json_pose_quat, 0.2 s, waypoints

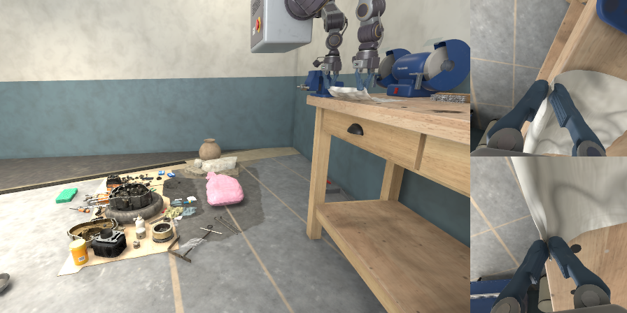R 291 -109 936, 0 0 -100, 99 16 0, 1. L 260 88 936, 0 1 -100, 99 16 1, 2. Base. Camera -245 -980 969, 8 95 -30, 100 -9 -2
{"right": {"position": [0.291, -0.109, 0.936], "rotation": [0.001, -0.650, -0.760, -0.002], "gripper": 0.001}, "left": {"position": [0.260, 0.088, 0.936], "rotation": [0.001, -0.648, -0.761, -0.004], "gripper": 0.002}, "base": [0.000, 0.000, 0.000]}

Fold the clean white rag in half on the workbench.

{"right": {"position": [0.334, -0.102, 0.973], "rotation": [-0.001, -0.653, -0.758, 0.001], "gripper": 0.000}, "left": {"position": [0.303, 0.096, 0.973], "rotation": [0.001, -0.651, -0.759, -0.001], "gripper": 0.000}, "base": [-0.001, 0.000, 0.000]}
